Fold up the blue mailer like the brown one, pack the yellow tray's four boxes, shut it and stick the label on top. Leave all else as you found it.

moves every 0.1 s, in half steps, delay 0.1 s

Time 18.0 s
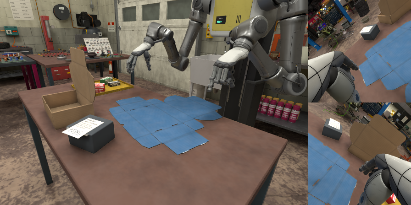C522 R481551493500600500415500447104t509490633i525612635m507613635r489613631e546551562 L563549409500600500585500553074t509510633i517389635m506451590r488457586e649554437

Lm500502494r501500493
Lr500500498
Ri499500500m500496500
Ri497500500m499475496r499483501 Lm500500499
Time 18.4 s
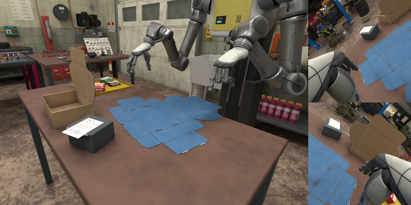C522 R481551493500600500415500447104t509490633i525612635m507613635r489613631e546551562 L563549409500600500585500553073t509510633i517389635m506453581r489457572e649554437

Ri494500500m499446477r499454491
Ri493500499m500443458r500434460
Rm501463453r501449443
Rm501486470r502477451
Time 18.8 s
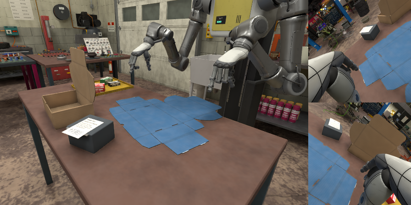C522 R481551493500600500415500447077t509490633i518612634m505554605r488554609e546551562 L563549409500600500585500553073t509510633i517389635m506453580r489457572e649554437

hold
Rm500498494r501500492
Rr500500498
hold
